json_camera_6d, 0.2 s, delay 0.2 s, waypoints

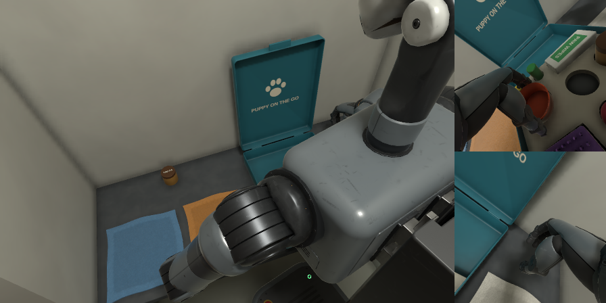R 427 -92 1093, 9 65 76, -31 -71 64, 44, tips 17 17 124, 26 77 125, 6 77 125, -13 40 67. L 196 154 978, 8 65 76, 20 74 -65, 96, tips 17 11 122, 29 -103 125, 6 -104 125, -13 -41 62. Base. Camera 930, -9 -64 -76
{"right": {"position": [0.427, -0.092, 1.093], "rotation": [-0.947, 0.290, -0.140, -0.310, -0.706, 0.636], "gripper": 0.044, "thumb": [0.017, 0.017, 0.124], "index": [0.026, 0.077, 0.125], "middle": [0.006, 0.077, 0.125], "ring": [-0.013, 0.040, 0.067]}, "left": {"position": [0.196, 0.154, 0.978], "rotation": [0.977, -0.202, 0.067, 0.197, 0.736, -0.647], "gripper": 0.096, "thumb": [0.017, 0.011, 0.122], "index": [0.029, -0.103, 0.125], "middle": [0.006, -0.104, 0.125], "ring": [-0.013, -0.041, 0.062]}, "base": [0.000, 0.000, 0.000]}

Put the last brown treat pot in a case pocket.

{"right": {"position": [0.427, -0.092, 1.093], "rotation": [-0.946, 0.291, -0.142, -0.312, -0.704, 0.638], "gripper": 0.044, "thumb": [0.017, 0.017, 0.124], "index": [0.026, 0.076, 0.125], "middle": [0.006, 0.076, 0.124], "ring": [-0.013, 0.040, 0.066]}, "left": {"position": [0.193, 0.136, 0.957], "rotation": [0.977, -0.202, 0.067, 0.197, 0.737, -0.647], "gripper": 0.095, "thumb": [0.017, 0.007, 0.123], "index": [0.029, -0.103, 0.124], "middle": [0.006, -0.105, 0.125], "ring": [-0.013, -0.040, 0.066]}, "base": [0.000, 0.000, 0.000]}
